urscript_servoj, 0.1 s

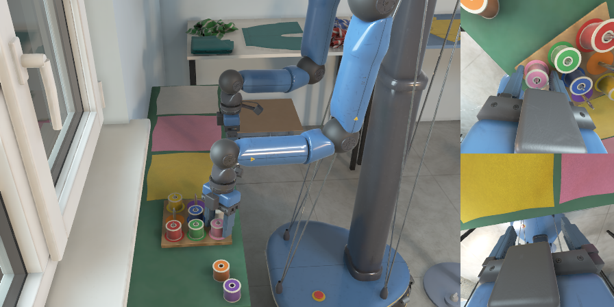R joints -28 -1 104 0 -103 28, 386 -52 816, 0 0 -100, 0 -100 0, 94. L joints 13 0 98 -4 -91 31, 447 318 786, 10 10 -99, 70 -71 0, 54. Torso joints 703. Base. Camera 479 1312 1682, -5 -83 -55, -100 7 0
servoj([-0.4897, -0.0215, 1.8211, -0.0001, -1.8000, 0.4896]) # right
rq_move(0) # right
servoj([0.2255, -0.0070, 1.7064, -0.0779, -1.5807, 0.5461]) # left
rq_move(109) # left
set_torso([0.703])
set_base([0.000, 0.000, 0.0000])

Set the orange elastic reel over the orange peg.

servoj([0.2255, -0.0065, 1.7146, -0.0780, -1.5890, 0.5454]) # left
set_base([0.000, 0.000, 0.0001])
